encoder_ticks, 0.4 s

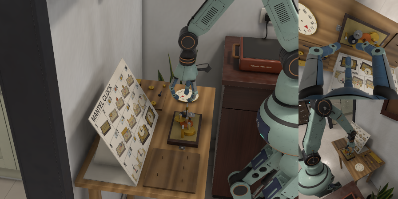R joints 9 15 124 3 33 -77, 373 -60 928, 1 0 -100, 40 92 0, 44, tips 0 -31 147, 25 16 147, -25 15 147. Torso joints 270. Base. Camera 597 1303 1816, -5 -83 -55, -100 6 0
2150,2215,3454,2077,2425,1166,44,0,-31,147,25,16,147,-25,15,147,270,0,0,2048

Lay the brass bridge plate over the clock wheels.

2235,2326,3266,2089,2504,1349,92,0,-54,146,47,27,147,-47,27,146,270,0,0,2048
